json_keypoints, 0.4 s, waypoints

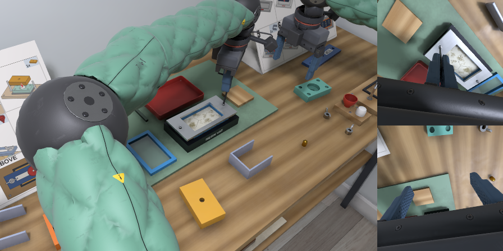R 718 -489 138, 0 0 -100, -100 -1 0, 100. L 773 -299 116, 0 0 -100, -53 85 0, 4. Base. Camera 302 246 667, 53 -48 -70, -63 -78 6
{"right": {"points": [717.4, -489.2, 258.1, 778.0, -488.6, 138.3, 657.7, -489.4, 137.8]}, "left": {"points": [773.2, -299.4, 235.5, 767.3, -289.3, 115.5, 779.7, -309.4, 115.6]}, "base": [0.0, 0.0, 0.000]}

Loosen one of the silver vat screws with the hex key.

{"right": {"points": [718.0, -489.5, 257.8, 778.6, -488.8, 138.0, 658.3, -489.7, 137.6]}, "left": {"points": [774.4, -299.4, 238.6, 765.1, -295.1, 118.6, 783.2, -303.8, 118.6]}, "base": [0.0, 0.1, 0.000]}
